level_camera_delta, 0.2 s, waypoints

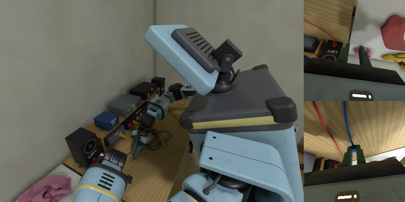R -104 654 559, -34 87 -36, 73 0 -69, 13. L -222 566 350, -44 87 24, -47 0 -88, 28. Base. Camera 706, -1 48 88, 100 1 0

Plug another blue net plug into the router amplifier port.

R532493597500520500487 L499501501 B500500500
